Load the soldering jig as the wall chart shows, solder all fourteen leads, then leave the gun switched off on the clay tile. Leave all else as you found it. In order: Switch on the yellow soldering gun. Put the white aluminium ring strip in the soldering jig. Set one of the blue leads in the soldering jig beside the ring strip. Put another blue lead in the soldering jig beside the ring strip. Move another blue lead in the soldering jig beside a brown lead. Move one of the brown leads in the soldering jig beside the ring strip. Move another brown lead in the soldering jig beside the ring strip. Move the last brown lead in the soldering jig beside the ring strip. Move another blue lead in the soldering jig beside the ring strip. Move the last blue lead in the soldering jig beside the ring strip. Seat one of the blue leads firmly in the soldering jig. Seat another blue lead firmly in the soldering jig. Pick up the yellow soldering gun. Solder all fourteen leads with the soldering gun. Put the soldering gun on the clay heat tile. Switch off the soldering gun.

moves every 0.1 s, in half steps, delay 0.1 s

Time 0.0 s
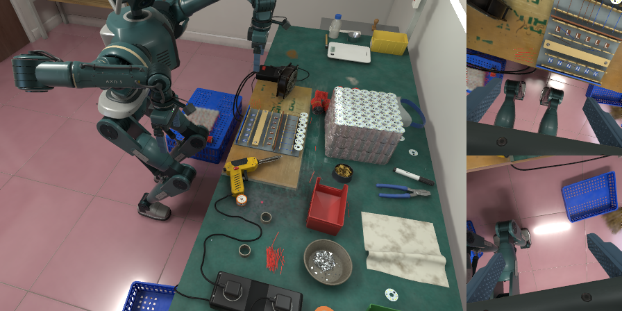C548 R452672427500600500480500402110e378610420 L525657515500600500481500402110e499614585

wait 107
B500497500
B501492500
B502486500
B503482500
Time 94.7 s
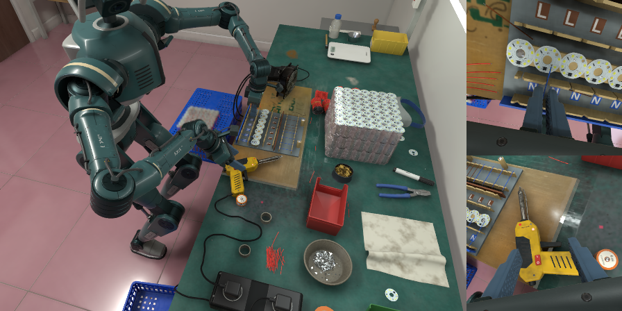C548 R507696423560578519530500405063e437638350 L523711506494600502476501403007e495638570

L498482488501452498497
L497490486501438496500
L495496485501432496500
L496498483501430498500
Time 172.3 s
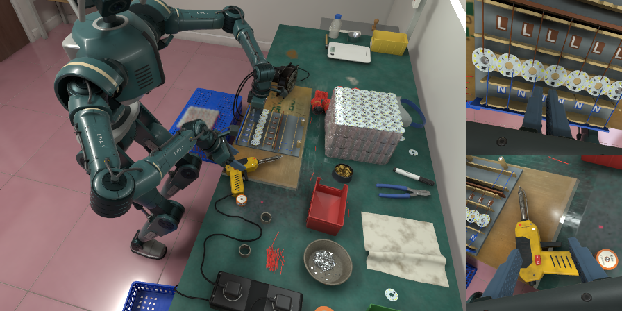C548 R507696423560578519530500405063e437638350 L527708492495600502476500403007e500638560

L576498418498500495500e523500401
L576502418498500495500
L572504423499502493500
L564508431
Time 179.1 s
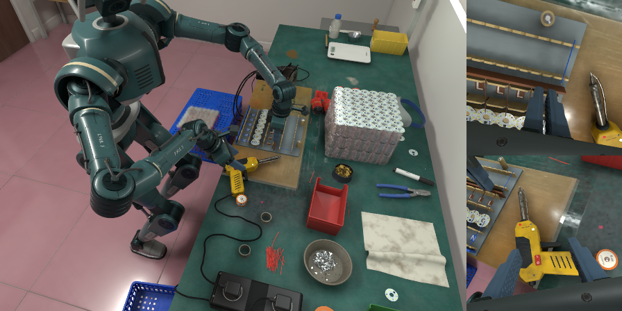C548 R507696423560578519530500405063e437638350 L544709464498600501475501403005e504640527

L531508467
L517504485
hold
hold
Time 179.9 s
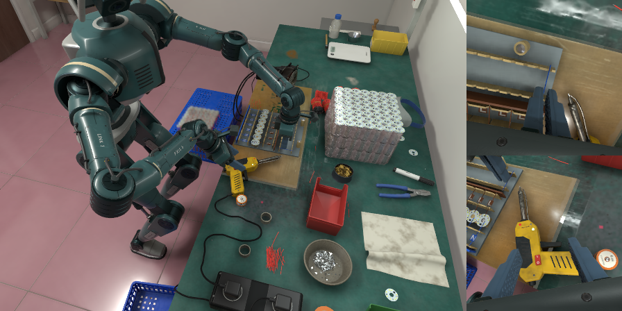C548 R507696423560578519530500405063e437638350 L549710458500600500475500403005e502641514

L497524501
L497524501
L500514500
hold
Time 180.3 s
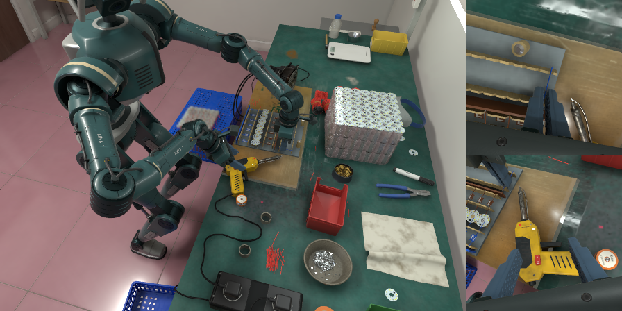C548 R507696423560578519530500405063e437638350 L549714458500600500475500403005e501643514

hold
hold
L500500500500500500497
hold
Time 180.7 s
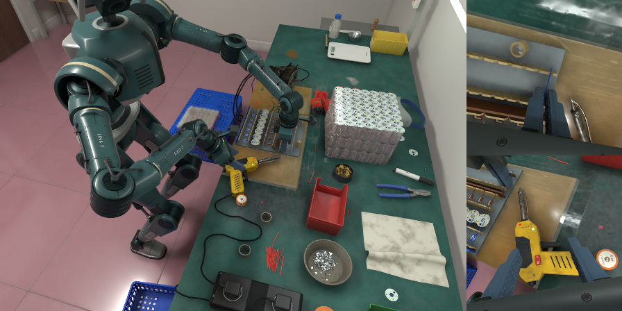C548 R507696423560578519530500405063e437638350 L549714458500600500475500403005e501643513

hold
hold
L500494500
L500482500
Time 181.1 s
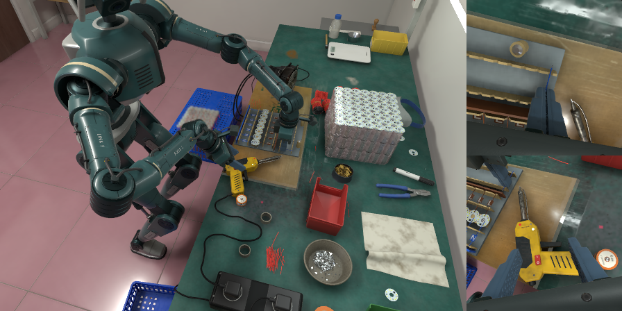C548 R507696423560578519530500405063e437638350 L549714458500600500475500403000e501643513

L487474510
L466472525501500503500
L445478545500500504500
L428490555500500504500e512482598
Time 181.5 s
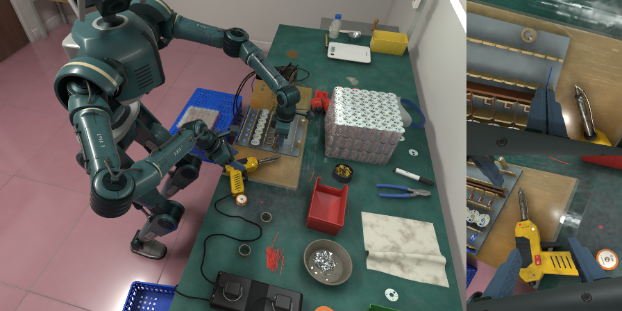C548 R507696423560578519530500405063e437638350 L544709461499600501475500403000e503641520

L419500562502500505500
L418500564501500507500
L421502563501500507500
L427508559502500505500
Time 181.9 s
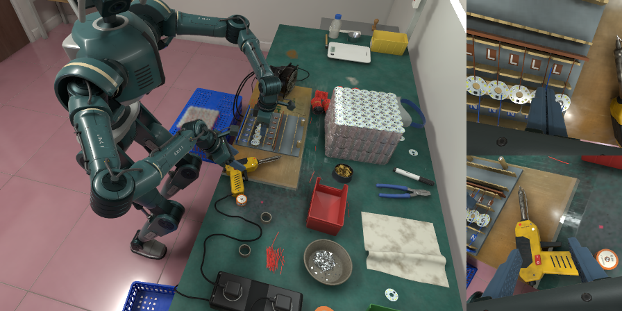C548 R507696423560578519530500405063e437638350 L528708474497600501475500403000e504638540

L438512546502500505500
L459512531
L475508518
L491504507501500503500
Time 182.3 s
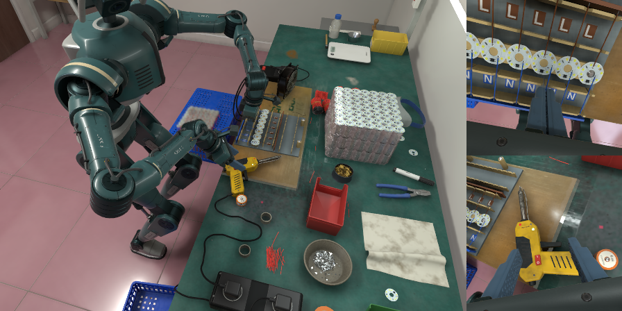C548 R507696423560578519530500405063e437638350 L518710483495600502475501403000e502639552

hold
L500500500
hold
hold
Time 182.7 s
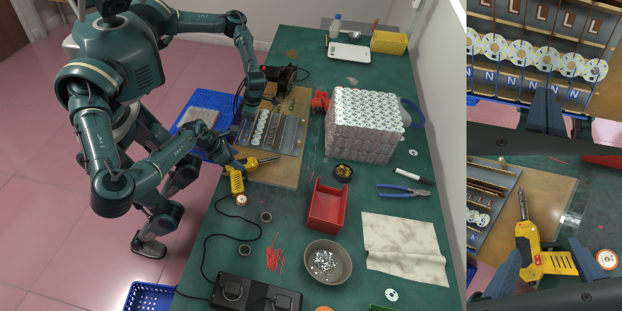C548 R507696423560578519530500405063e437638350 L517710483494600502475501403000e502639552

hold
hold
L502510501
L502520501
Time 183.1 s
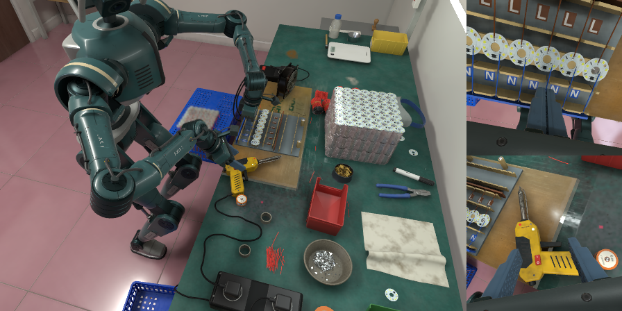C548 R507696423560578519530500405063e437638350 L517710483494600502475501403000e502639553

L497518501
L496510500
L496504500
hold
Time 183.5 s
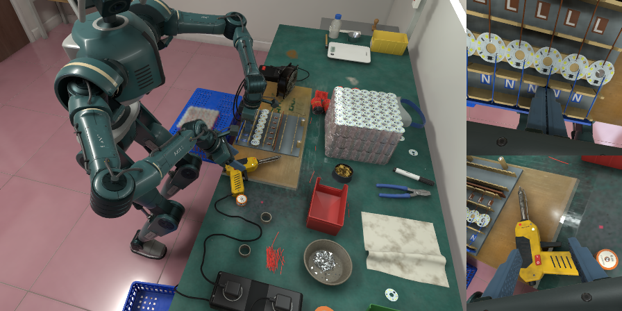C548 R507696423560578519530500405063e437638350 L517713483494600502475501403000e502641552

hold
L498502499500500500508
hold
L500498500
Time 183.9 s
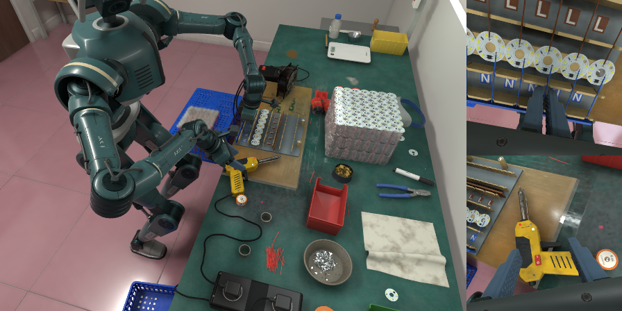C548 R507696423560578519530500405063e437638350 L516714483494600502475501403006e501641552

L502488501e501486503
L502480505
L506476522498500495500
L512480539497500490500
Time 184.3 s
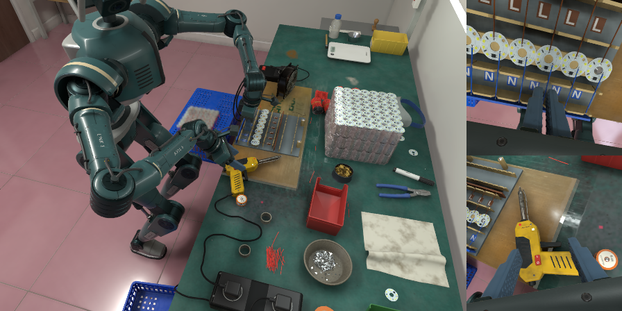C548 R507696423560578519530500405063e437638350 L516711484495600502475501403006e502639553

L513492538497500490500
L507506525499500493500
L502508512
hold
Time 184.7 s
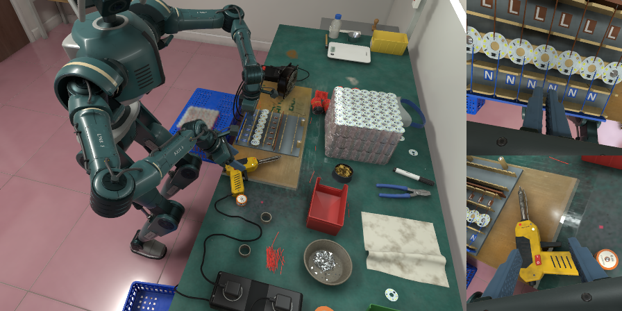C548 R507696423560578519530500405063e437638350 L519710491501600500475501403006e499637560

hold
hold
hold
hold
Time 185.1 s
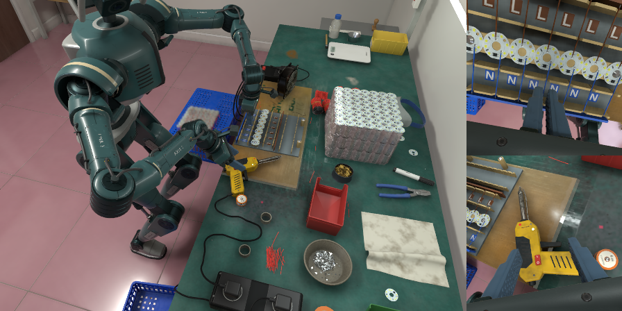C548 R507696423560578519530500405063e437638350 L518710491501600500475501403006e499637561

L502510501
L502520501
L500520500
L500512500
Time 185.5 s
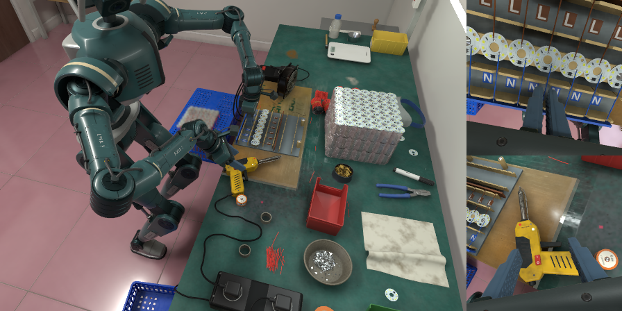C548 R507696423560578519530500405063e437638350 L519713491501600501475501403006e499638561

hold
hold
L500500500500500500497
hold
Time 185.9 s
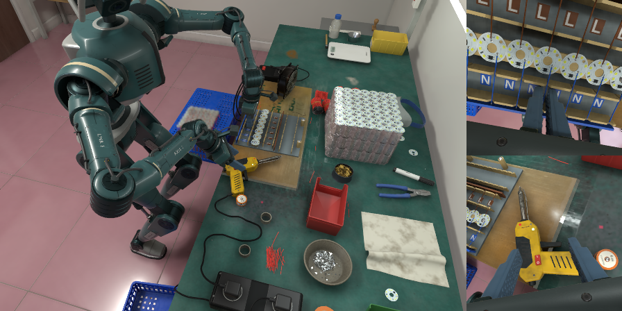C548 R507696423560578519530500405063e437638350 L519714491501600501475501403006e499639560

hold
hold
hold
L497500501
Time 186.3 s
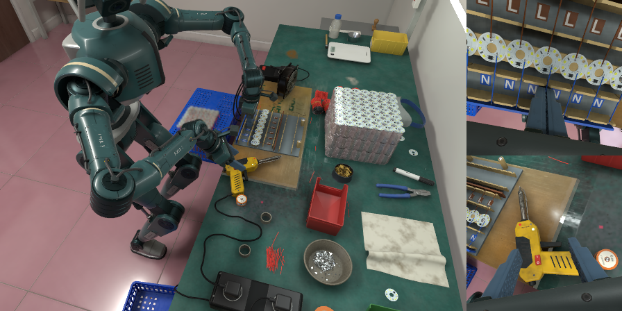C548 R507696423560578519530500405063e437638350 L519714491501600501475501403000e499639560

L495500502
hold
L497500501500500500508
hold
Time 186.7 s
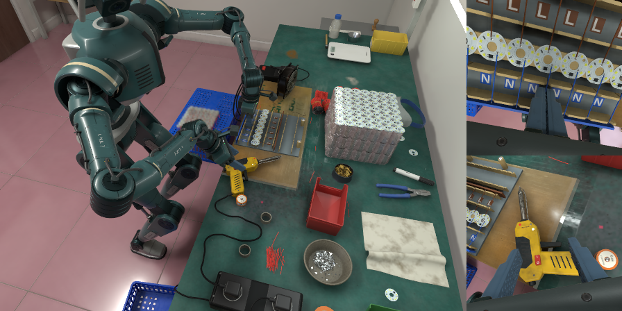C548 R507696423560578519530500405063e437638350 L518713491501600500475501403000e499639561

hold
hold
L500498500
L500486500
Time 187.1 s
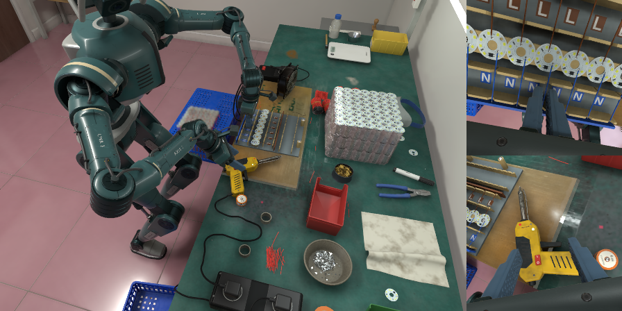C548 R507696423560578519530500405063e437638350 L518713491501600500475501403007e499639561

L503474499
L508458501500508500500
L516450504500518500497
L526456506500528500500e502474501
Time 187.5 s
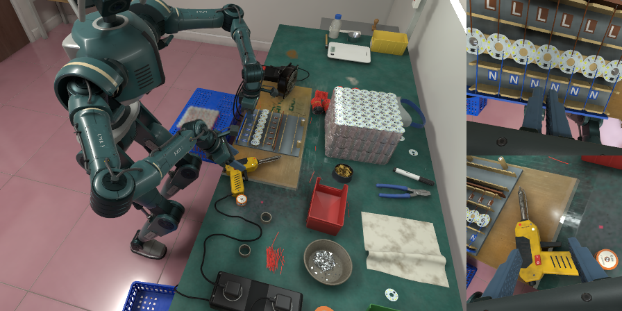C548 R507696423560578519530500405063e437638350 L519707491501600500471501404007e499637562

L534470507500534500500e502474501
R501506507 L537478510500536500500e501486498
R504512517 L537480510500538500500e503490499
R509522532 L535482510500538500500
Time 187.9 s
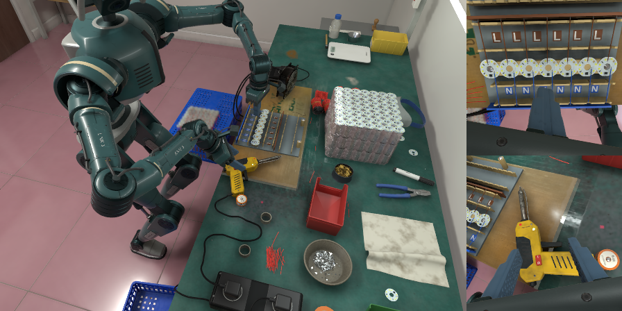C548 R507696424560578519530500405063e437638350 L525701493501600500452501412000e499632562

R510534541 L536482508500538500500
R511534541 L537476509500536500500
R508538533 L537482510502536501500
R505532519 L537482509501538498500
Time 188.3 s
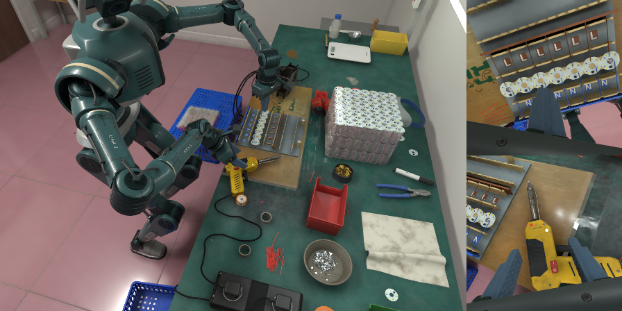C548 R510703432560578519530500405063e445644355 L533696495500600500428500431000e499630562

R503522510 L536480508501538498500
L535480510500538500500
L535480510500538500500
L537482509500536500500
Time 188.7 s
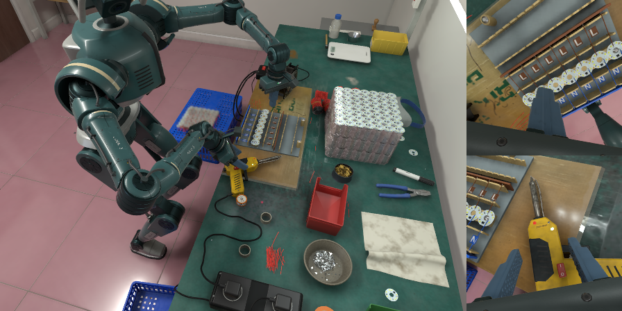C548 R510707434560578519530500405063e447647358 L541692497500600500411500454000e500629560

L537480509501536498500e506488485
R500500500 L536482508501538498500e506488485
L535482510500538500500e503488488
L537482510500538500500
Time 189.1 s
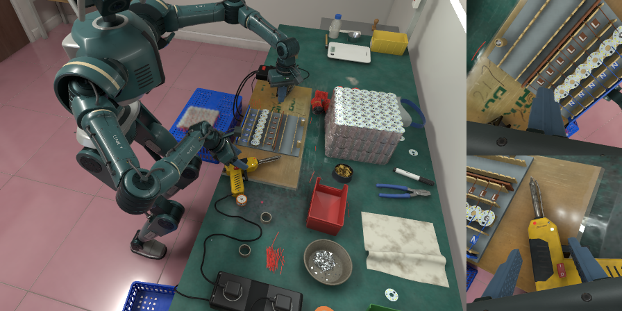C548 R510707434560578519530500405063e447647358 L548688499500600500402500480000e501627557

L537480510501536498500
L536478508501536498500
L535480510500536500500
L531484508500534500500
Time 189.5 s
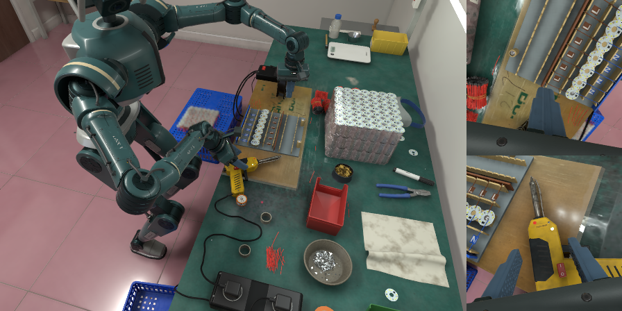C548 R510707434560578519530500405063e447647358 L555684501500600500400500503000e502626554

L525488508500528500500
L517490505501518498500
L512494503501510498500
L506498500
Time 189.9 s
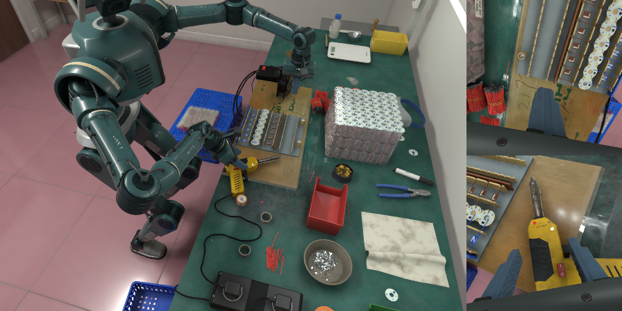C548 R510707434560578519530500405063e447647358 L560681503500600500403500524000e503625551

hold
hold
hold
hold
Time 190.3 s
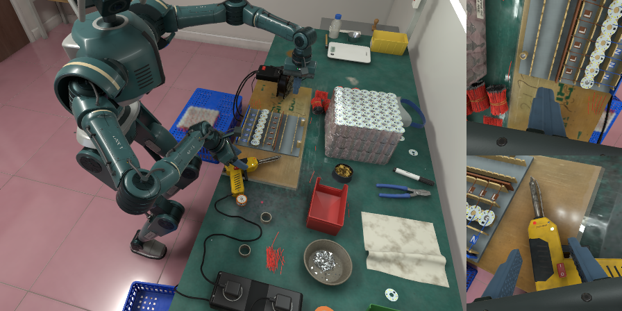C548 R510707434560578519530500405063e447647358 L561681502501600500403500525000e503625550

hold
hold
hold
hold
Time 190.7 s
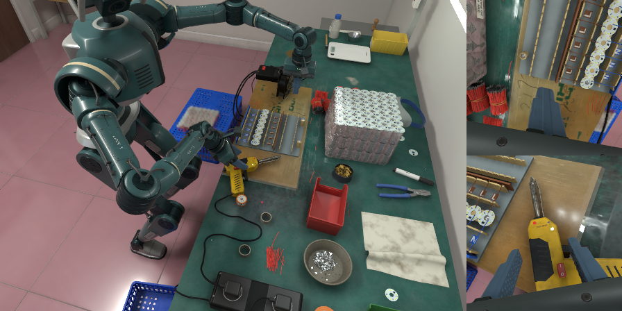C548 R510707434560578519530500405063e447647358 L561681503501600500403501525000e503625550

hold
hold
hold
hold
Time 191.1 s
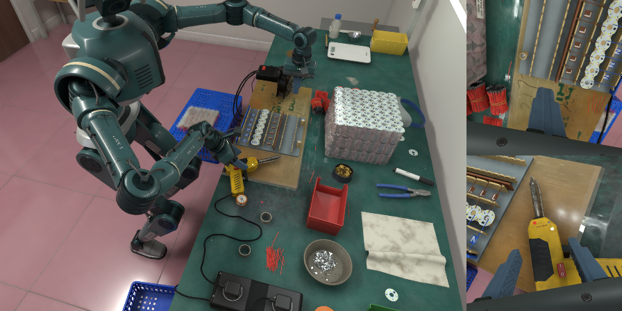C548 R510707434560578519530500405063e447647358 L561681503501600500403501525000e503625550

hold
hold
hold
hold
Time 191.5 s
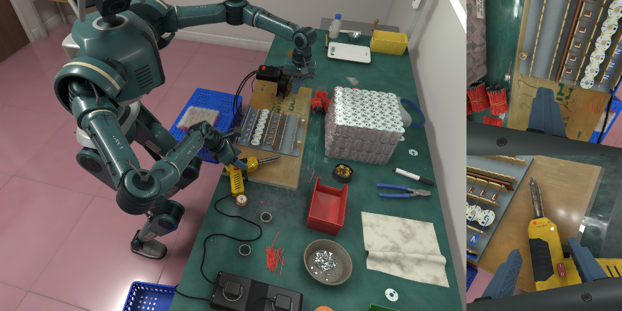C548 R510707434560578519530500405063e447647358 L561681503501600500403501525000e503625550

hold
hold
hold
hold
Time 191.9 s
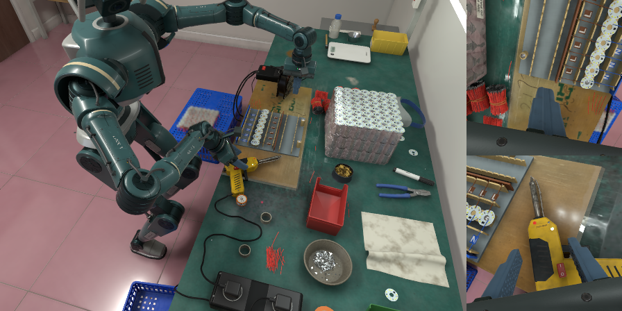C548 R510707434560578519530500405063e447647358 L561681503501600500403501525000e503625550

hold
hold
hold
hold
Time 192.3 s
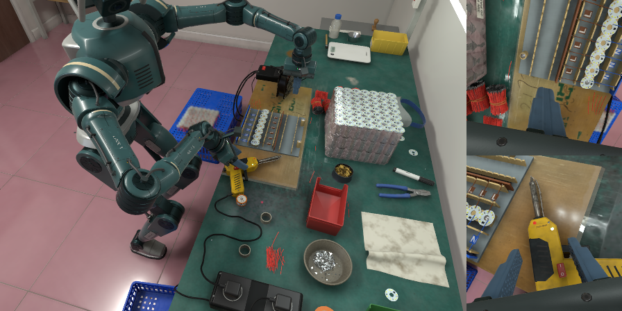C548 R510707434560578519530500405063e447647358 L561681503501600500403501525000e503625550

hold
hold
hold
hold
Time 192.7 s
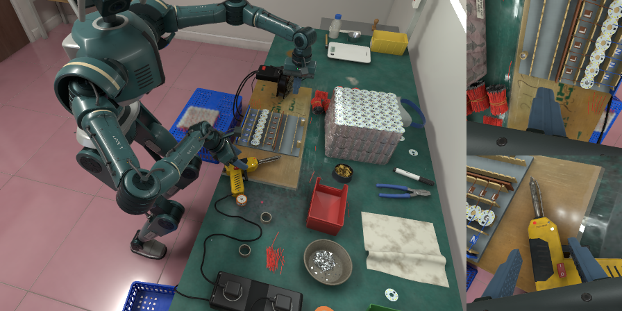C548 R510707434560578519530500405063e447647358 L561681503501600500403501525000e503625550

L491504494500494500508
L481510488500484500500
L468518478500470500500
L454526469499458502500
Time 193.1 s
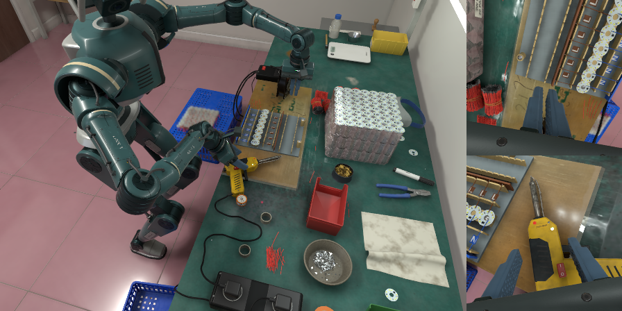C548 R510707434560578519530500405063e447647358 L559683501501600500401501517006e503626551

L443534460499448502500e497506507
L437536453500442500500
L433536452500440500500
L431538451497438501500
